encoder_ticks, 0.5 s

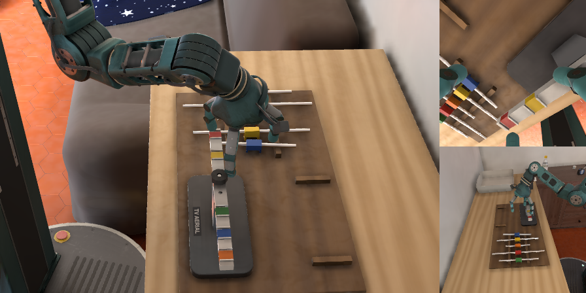R joints 24 14 102 38 -90 140, 481 -79 138, 0 15 -99, -88 -46 -7, 112, tips 0 -66 153, 52 30 153, -57 33 153. Torso joints 813. Camera 596 -924 916, -13 72 -68, 98 19 2
2319,2212,3209,2475,1021,3646,112,0,-66,153,52,30,153,-57,33,153,813

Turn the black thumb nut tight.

2380,2208,3214,2505,987,3602,117,0,-66,153,59,34,152,-57,33,153,813
